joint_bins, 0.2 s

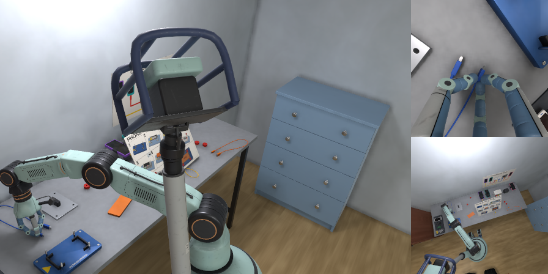R joints -22 61 44 2 81 -84, 542 256 20, -28 0 -96, -25 97 7, 4, tips 0 -12 147, 8 6 146, -6 5 146. Torso joints 229. Base. Camera -415 746 1072, 43 -74 -51, -83 -55 11

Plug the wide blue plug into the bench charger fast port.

128 129 128 128 127 128 0 128 128 128 128 128 128 128 128 128 128 128 128 128
